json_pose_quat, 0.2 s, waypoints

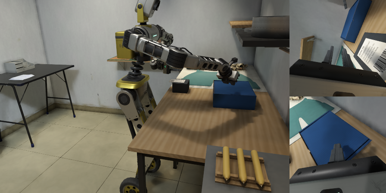R 589 11 909, 35 68 -64, 89 -46 0, 0. L 219 266 932, 99 -12 -5, -6 -8 -99, 27. Base. Camera 526 -1364 1307, -32 88 -34, 94 33 -4
{"right": {"position": [0.589, 0.011, 0.909], "rotation": [0.220, -0.775, -0.470, -0.361], "gripper": 0.000}, "left": {"position": [0.219, 0.266, 0.932], "rotation": [0.434, -0.504, 0.521, -0.535], "gripper": 0.027}, "base": [0.000, 0.000, 0.000]}

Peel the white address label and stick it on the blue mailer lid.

{"left": {"position": [0.148, 0.256, 0.919], "rotation": [0.454, -0.464, 0.535, -0.540], "gripper": 0.030}}
